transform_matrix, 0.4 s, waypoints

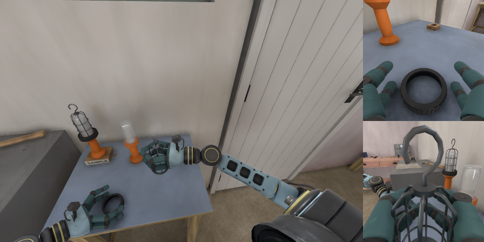R 449 -74 203, 51 86 -3, 86 -51 0, 0, tips 18 -5 129, 19 7 129, -19 6 129, -19 -6 129. L 445 81 32, 33 -88 -34, -94 -35 0, 93, tips 19 55 131, 19 -55 131, -19 -54 132, -19 54 131. Base. Camera 128 -41 580, 70 -38 -61, -48 -88 0
right matrix: 0.018 0.862 0.506 0.449 0.025 -0.506 0.862 -0.074 1.000 -0.003 -0.031 0.203; gripper: 0.000; thumb: 0.018 -0.005 0.129; index: 0.019 0.007 0.129; middle: -0.019 0.006 0.129; ring: -0.019 -0.006 0.129
left matrix: 0.122 -0.938 0.326 0.445 -0.319 -0.348 -0.881 0.081 0.940 0.004 -0.342 0.032; gripper: 0.093; thumb: 0.019 0.055 0.131; index: 0.019 -0.055 0.131; middle: -0.019 -0.054 0.132; ring: -0.019 0.054 0.131
base: 0.000 0.000 0.000

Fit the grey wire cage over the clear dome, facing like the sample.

right matrix: 0.013 0.512 0.859 0.530 0.011 -0.859 0.512 -0.074 1.000 0.003 -0.017 0.285; thumb: 0.018 0.001 0.126; index: 0.019 -0.002 0.125; middle: -0.019 -0.003 0.125; ring: -0.019 0.004 0.124
left matrix: 0.122 -0.938 0.326 0.445 -0.320 -0.348 -0.881 0.081 0.939 0.004 -0.343 0.032; thumb: 0.019 0.055 0.130; index: 0.019 -0.055 0.130; middle: -0.019 -0.055 0.131; ring: -0.019 0.055 0.131
